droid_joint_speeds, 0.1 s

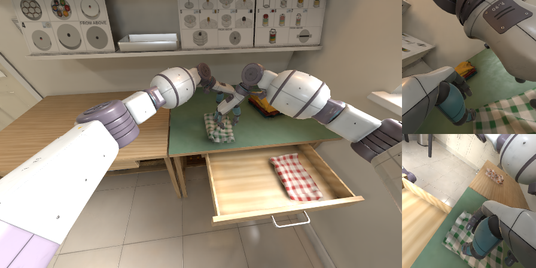R joints 95 50 -61 96 94 -81 -48, 724 -227 865, -1 -17 -99, 4 98 -17, 35, tips 21 30 154, 30 86 155, 6 86 155. L joints 108 2 -77 51 108 -54 -51, 872 -264 870, 2 -21 -98, -7 98 -21, 35, tips 21 -30 153, 30 -86 154, 6 -86 154. Torso joints 372. Base. Head -9 46. Camera 235 -12 1323, 69 -10 -72, -15 -99 0

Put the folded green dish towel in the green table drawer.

[-0.06, -0.07, 0.05, -0.05, 0.09, 0.08, -0.02, 0.69, 0.000, 0.000, 0.000, 0.000, 0.010, 0.000, 0.000, 0.000, 0.000, 0.08, 0.09, -0.15, 0.06, 0.01, -0.09, 0.08, 0.69, 0.000, 0.000, 0.000, 0.000, 0.000, 0.000, 0.000, 0.000, 0.000, 0.001, 0.000, 0.000, 0.00, 0.00, 0.00]
